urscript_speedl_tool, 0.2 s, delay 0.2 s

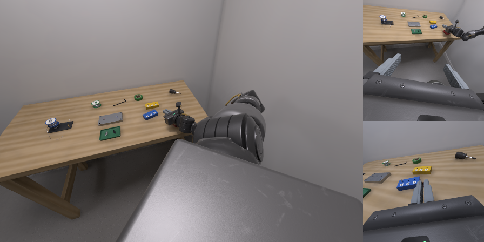R -97 563 678, -59 23 77, 79 0 61, 5. L -370 308 7, 8 55 83, 100 -1 -9, 110. Camera 626, 0 69 72, 100 0 0

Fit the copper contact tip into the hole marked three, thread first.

speedl(in_tool([0.024, -0.066, 0.126, 0.00, 0.00, 0.00]), a=5) # right
rq_move(255) # right
speedl(in_tool([0.000, 0.000, 0.000, 0.00, 0.00, 0.00]), a=5) # left
rq_move(0) # left
